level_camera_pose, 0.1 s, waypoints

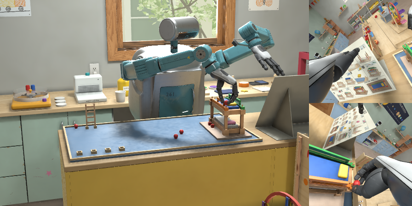R 294 422 1751, -2 100 1, 95 2 -31, 11, tips 15 32 124, 24 59 125, 6 59 125. L 481 351 1924, 0 100 0, -59 0 80, 30, tips 56 -103 75, 27 -143 97, 4 -153 102. Base. Camera 591, 0 24 97, 100 1 0
R573606688498600501595502469011t500500500i500500500m500500500 L620588731500600500441500580030t500500500i500500500m500500500 B500500500

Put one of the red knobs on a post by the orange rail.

R573607688500600500595500469000t501507498i499495498m500498499 L620588731500600500440500580028t500500501i500500501
